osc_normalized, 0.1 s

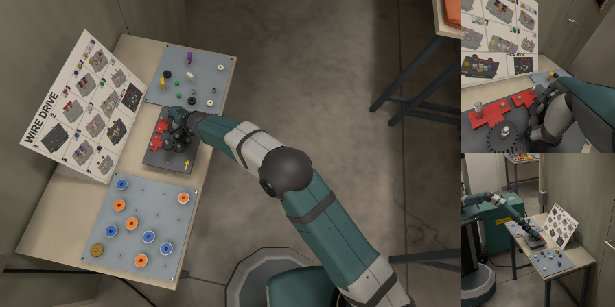R 624 483 920, -7 31 -95, 96 27 2, 20, tips 17 22 107, 17 70 108, 6 44 63. Base. Camera 138 330 1827, 39 -5 -92, -2 -100 5

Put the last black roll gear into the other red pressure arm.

[0.000, 0.000, 0.000, 0.000, 0.000, 0.000, 0.89, 0.000, 0.000, 0.000, -0.003, 0.013, 0.000, 0.000, 0.000, 0.000, 0.000, 0.000, 0.000]
